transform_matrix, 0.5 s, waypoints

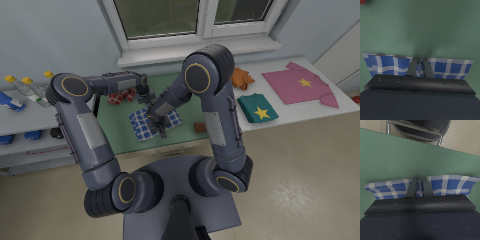R 353 46 774, 5 2 -100, -29 96 0, 16. L 548 106 774, -5 -2 -100, 30 -96 0, 15. Base. Head -10 60. Camera 38 -11 1432, 49 -9 -87, -18 -98 0
right matrix: -0.954 -0.294 0.052 0.353 -0.293 0.956 0.015 0.046 -0.054 -0.001 -0.999 0.774; gripper: 0.016
left matrix: 0.954 0.295 -0.054 0.548 0.295 -0.955 -0.016 0.106 -0.056 -0.001 -0.998 0.774; gripper: 0.015
base: 0.000 0.000 0.000
head: -0.178 1.051

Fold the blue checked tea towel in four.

right matrix: -0.954 -0.294 0.051 0.352 -0.294 0.956 0.015 0.044 -0.053 -0.001 -0.999 0.771; gripper: 0.011
left matrix: 0.954 0.295 -0.055 0.548 0.294 -0.956 -0.016 0.106 -0.057 -0.001 -0.998 0.772; gripper: 0.010
